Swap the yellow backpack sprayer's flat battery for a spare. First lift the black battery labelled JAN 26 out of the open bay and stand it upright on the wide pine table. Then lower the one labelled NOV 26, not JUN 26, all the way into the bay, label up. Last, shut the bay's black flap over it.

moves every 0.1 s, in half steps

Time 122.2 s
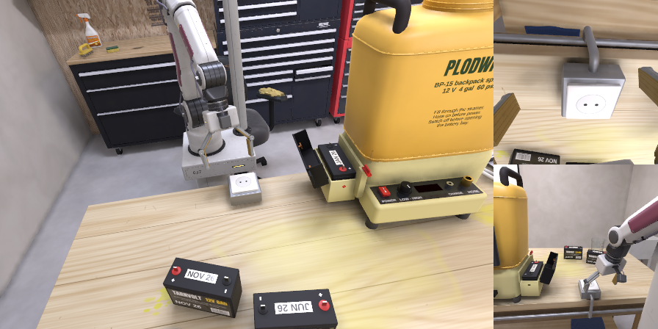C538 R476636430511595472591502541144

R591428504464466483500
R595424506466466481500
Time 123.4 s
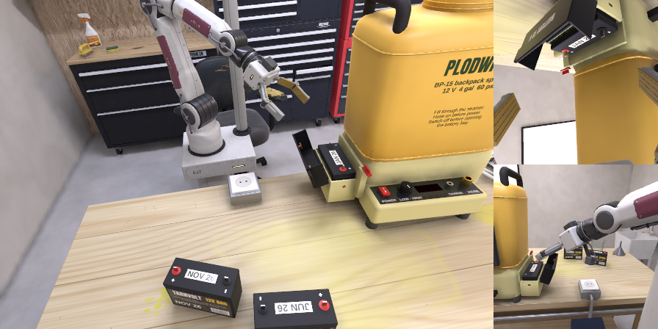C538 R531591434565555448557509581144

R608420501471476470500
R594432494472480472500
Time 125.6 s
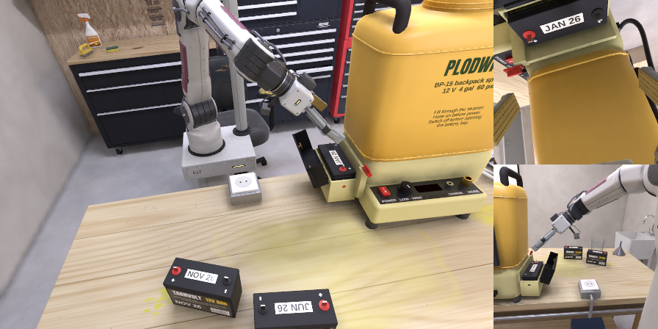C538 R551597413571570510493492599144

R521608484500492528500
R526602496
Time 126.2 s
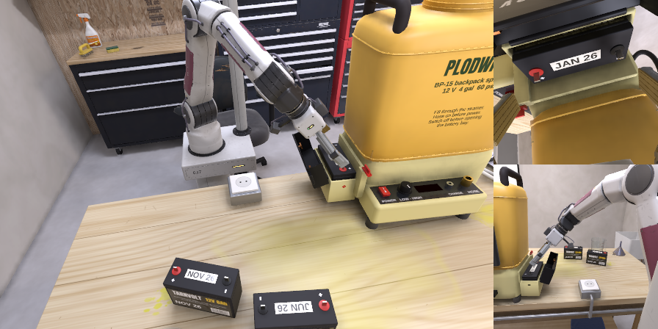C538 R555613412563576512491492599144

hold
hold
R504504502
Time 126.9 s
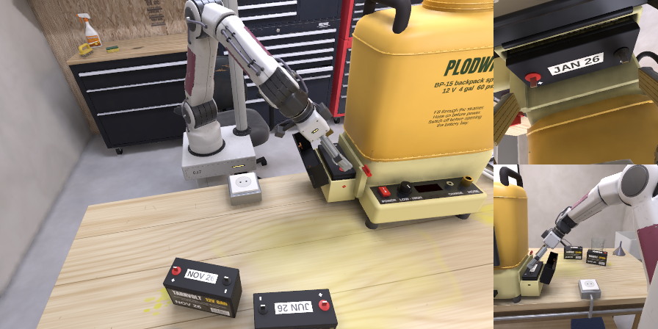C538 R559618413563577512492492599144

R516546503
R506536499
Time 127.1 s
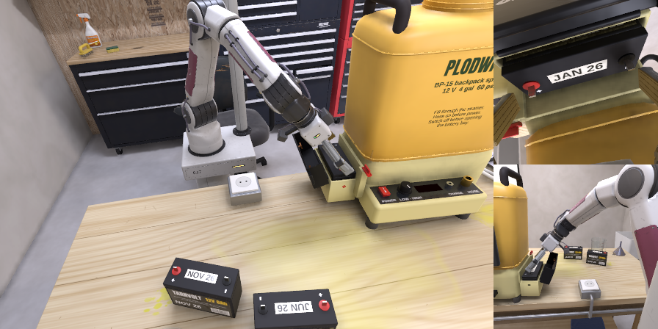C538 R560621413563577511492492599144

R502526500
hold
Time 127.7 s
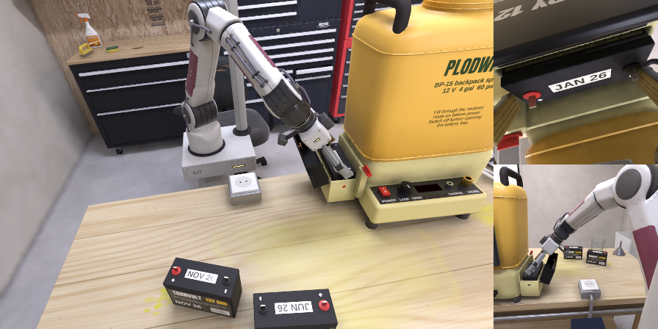C538 R560624413563576511492492599144

hold
hold
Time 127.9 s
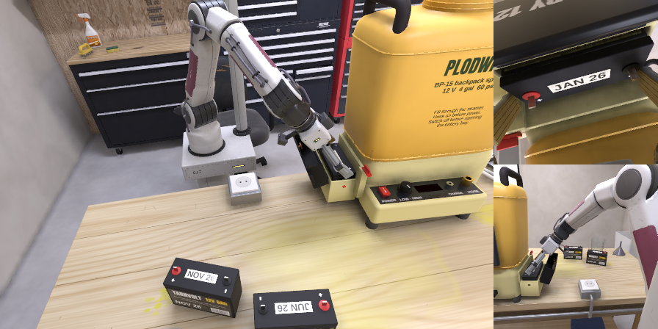C538 R560624413563576511492492599139

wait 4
R500494498
R500488498
R500476498
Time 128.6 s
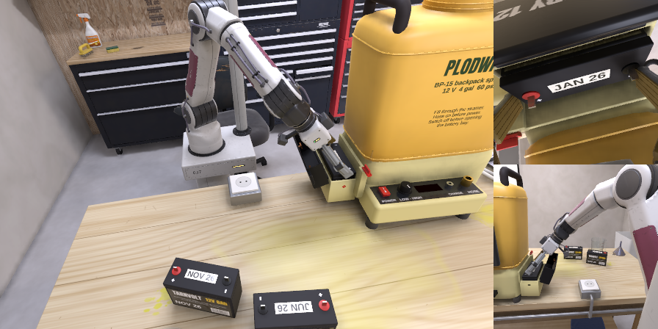C538 R560624413563577511492492599139

R502458498
R502430498
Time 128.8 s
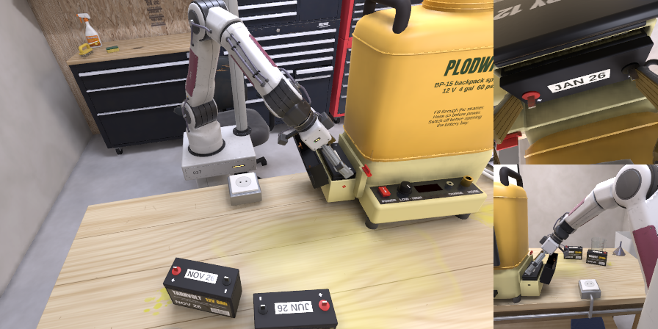C538 R560623413563577511492492599138

R500404500500500498500
R494382499
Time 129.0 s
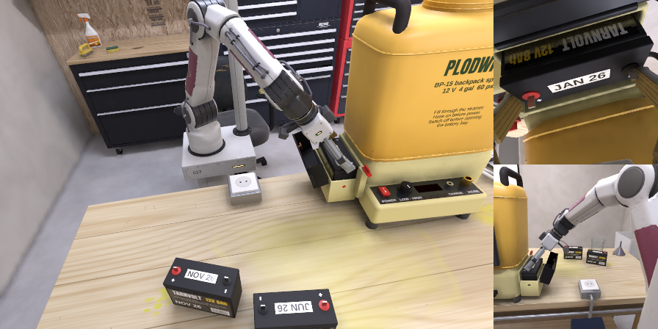C538 R561617413563577511492492599138

R492382499
R488388497
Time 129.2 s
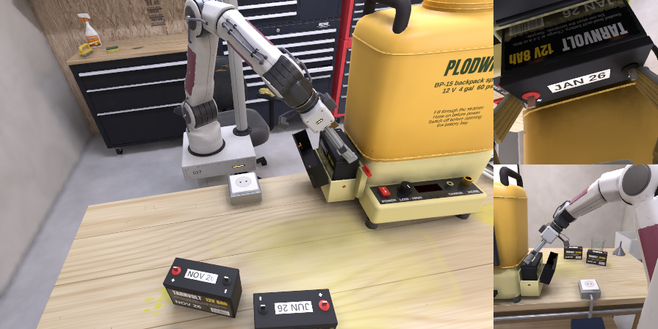C538 R560608413563577511492492599138

R484402495
R481410486
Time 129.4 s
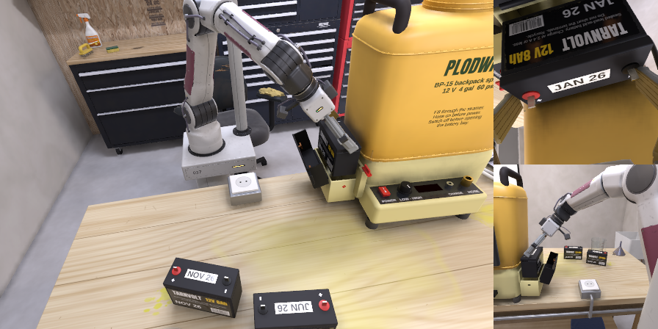C538 R559601413563577511492492599138

R478414472
R483424443
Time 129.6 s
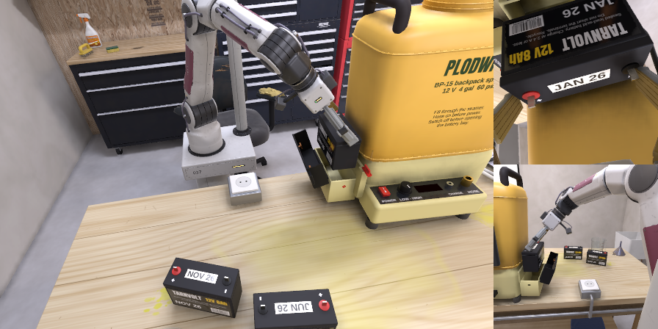C538 R558594412563577512492492599138

R489430417
R495438398
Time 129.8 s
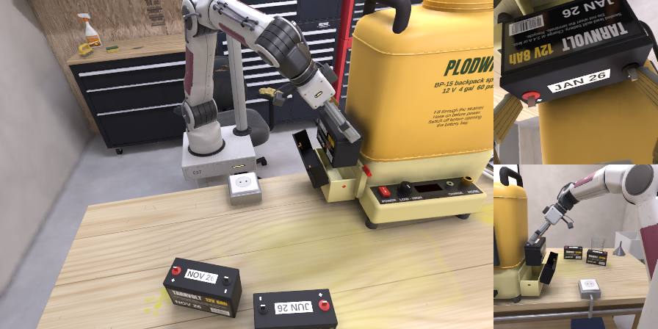C538 R557590408563577512492492599138

R495440390
R488444385500506498500
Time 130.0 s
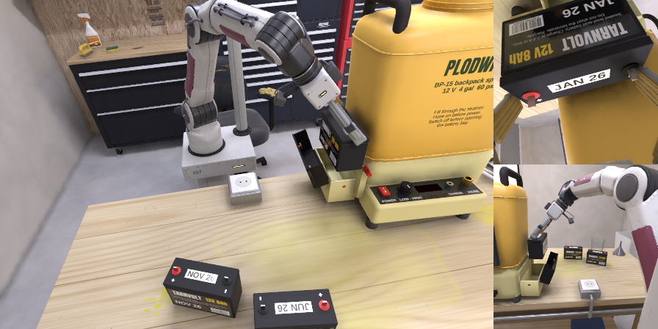C538 R557586397563577512491491599138

R478448377498512498500
R463460373498520498500
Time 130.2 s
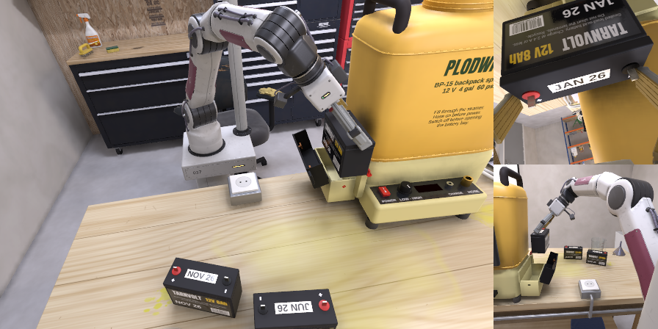C538 R555582387563577511494491599138

R451472372498526498500
R444488380500530498500
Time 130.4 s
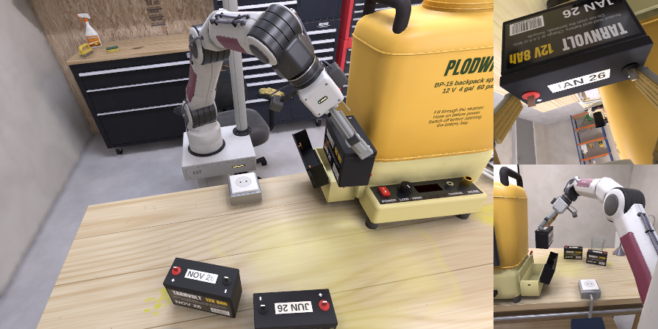C538 R552581377564577506500492600138

R445502392500532498500
R450524410500534498500
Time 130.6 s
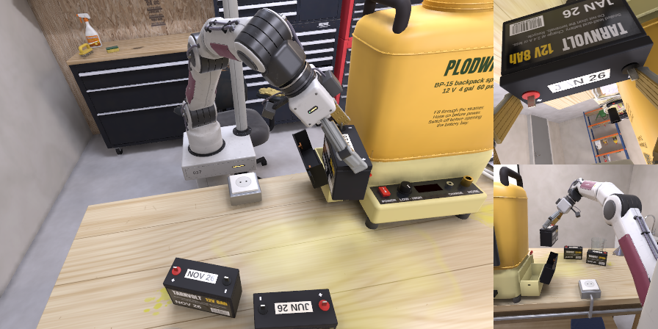C538 R548581367564577501509491599138

R460544425500534498500
R465568445500534500500
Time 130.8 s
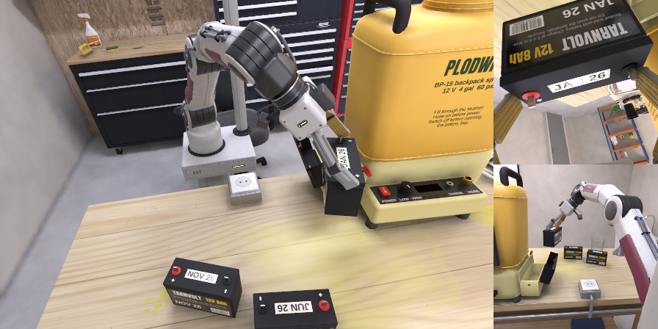C538 R544586360565576494519492598138

R474586458500534500500
R480604472500534500500
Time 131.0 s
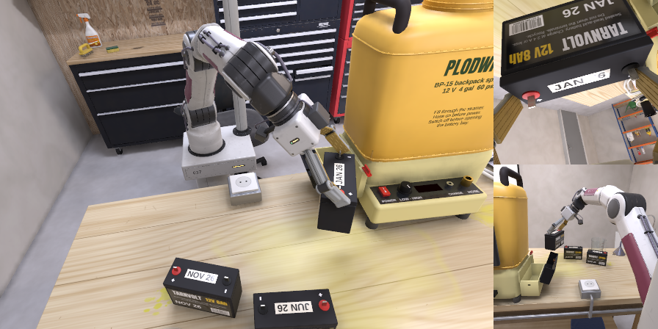C538 R543591356564576489526492596138

R482616481500534500500
R487620489502532500500
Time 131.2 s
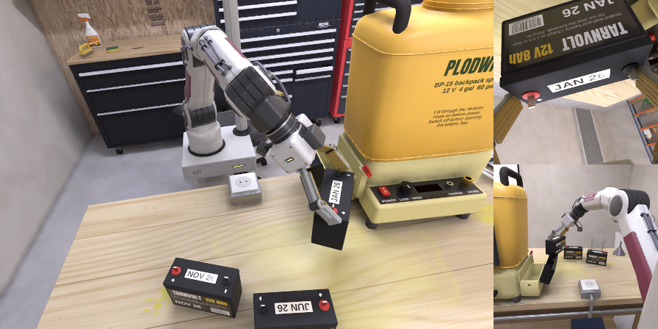C538 R541601354563576482535492593138

R487618493502530500500
R490604497502522500500
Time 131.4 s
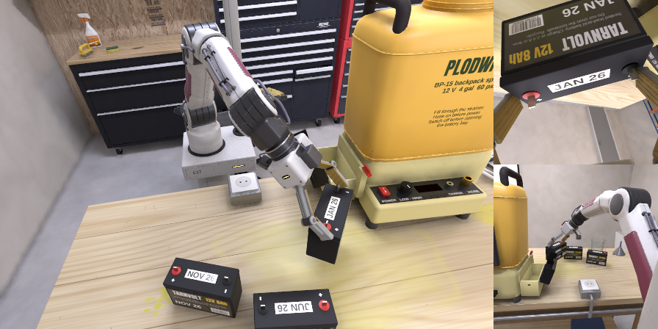C538 R540615352560576475546492588138

R492586501502516500500
R496560502
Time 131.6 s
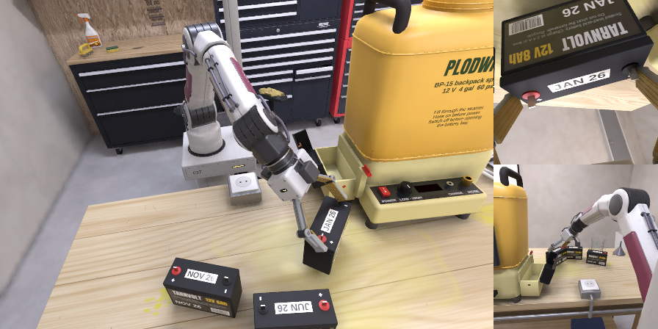C538 R540624352559576472551492586138

R496540502
R496522502
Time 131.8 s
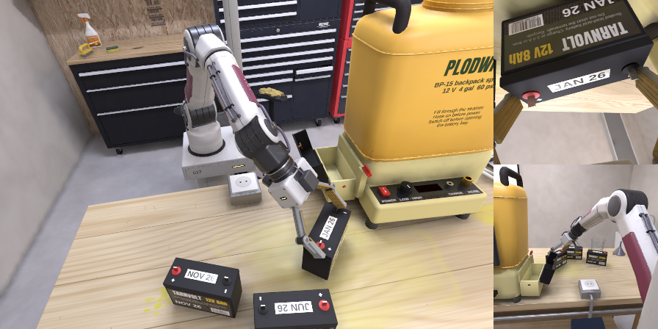C538 R540630352559576471552492585138

R496512502
R496502502
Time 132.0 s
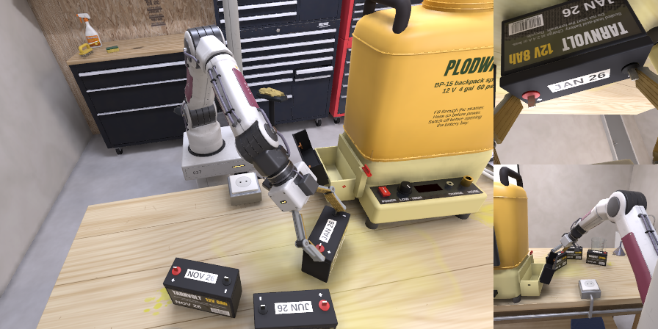C538 R540631352559576471552492585138

hold
R496492504
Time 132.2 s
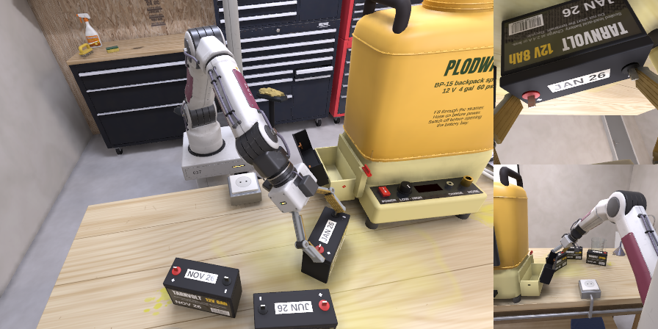C538 R540632352558576471552492585138

hold
hold
R500502502502500500510
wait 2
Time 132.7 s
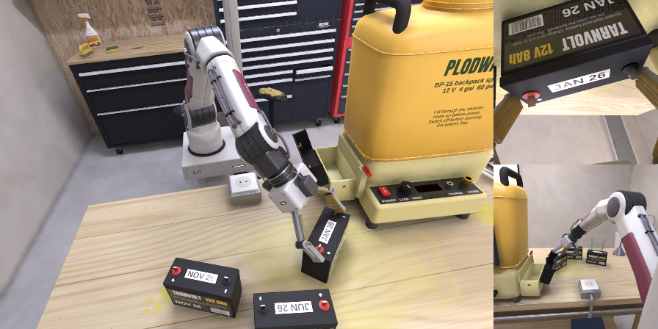C538 R540632352558576471552492585138

hold
hold
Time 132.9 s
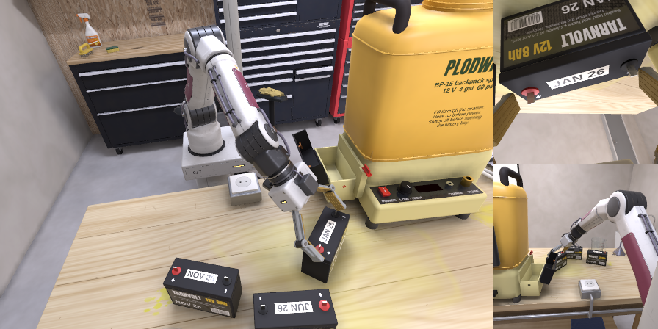C538 R540632352559576471552492585144

R498510502
R498504502
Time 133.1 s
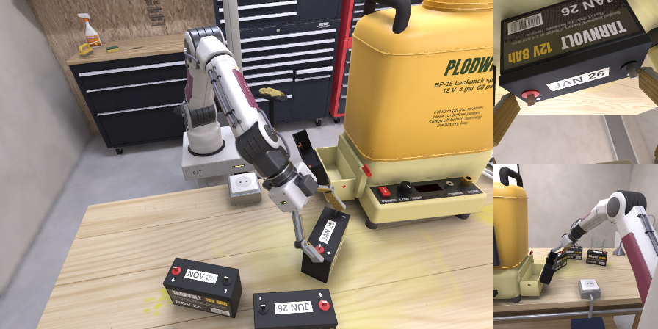C538 R540632352559576472552491585144

R498492500
R498474500500500500500
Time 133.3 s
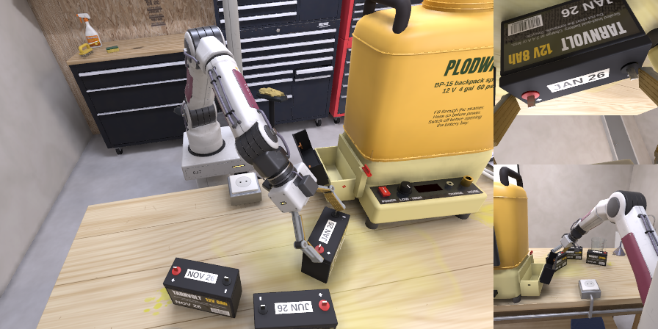C538 R540632352559576472552491585144

R490448497499502494500
R481434494497506486500
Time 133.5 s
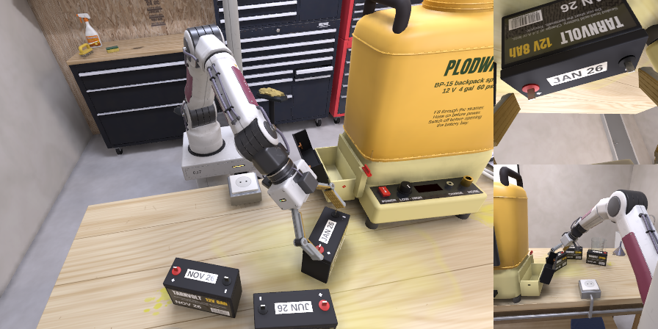C538 R539629352559576472552491585144

R467442491496512474500
R457462488493518468500
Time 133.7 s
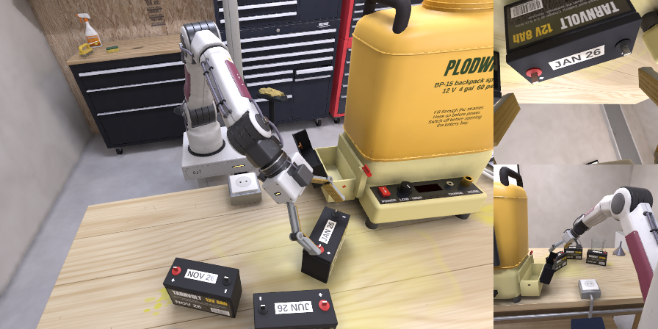C538 R537623351562572469554489583144

R450482484489522469500
R450492482486526473500
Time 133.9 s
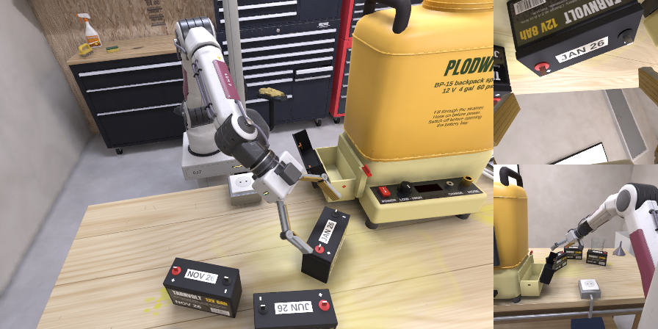C538 R533621350567565464557485580144

R450496482484530479500
R448500482485532483500
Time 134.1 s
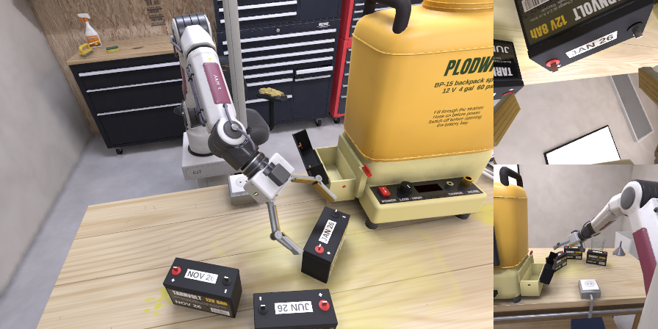C538 R530621349568560458561485578144

R450498484485532489500
R450500484485532493500
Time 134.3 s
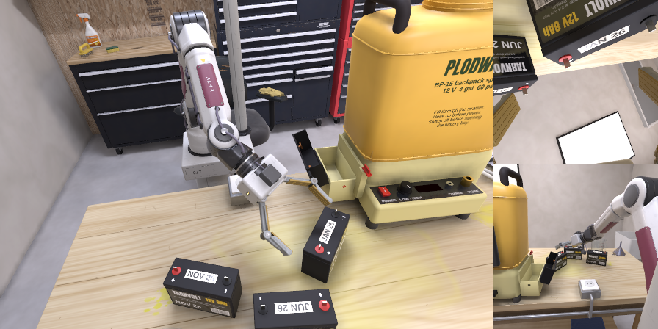C538 R526620347567554449567485572144

R453498486486532497500
R451502486488530501500
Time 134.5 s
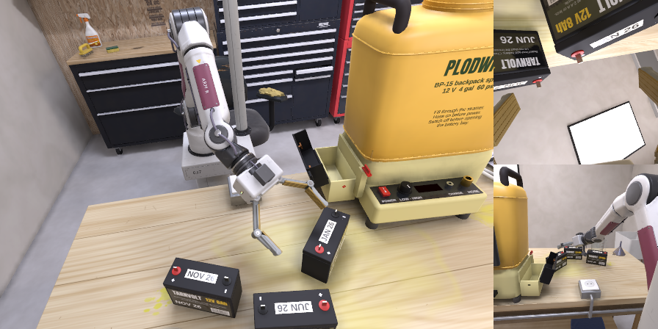C538 R521620346562550439575487565144

R453500486490530501500
R451500486490528503500
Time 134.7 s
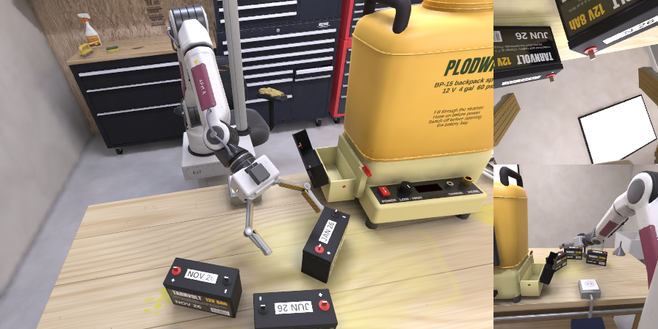C538 R518620345558549434579489561144

R453500486492528503500
R451500486492528503500
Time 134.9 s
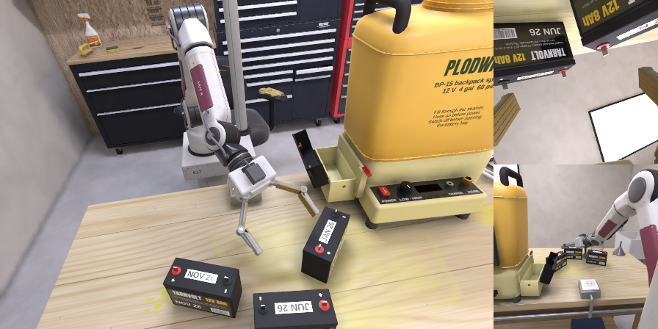C538 R513620343550547427584491553144

R453500486492526503500
R451500486492526503500
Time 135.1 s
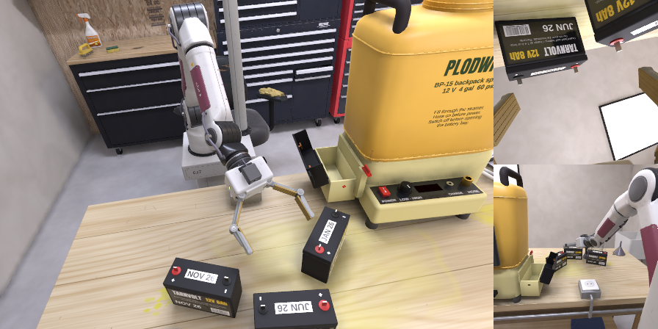C538 R509620342545545423588492546144

R451500486494526504500
R451500486497528506500
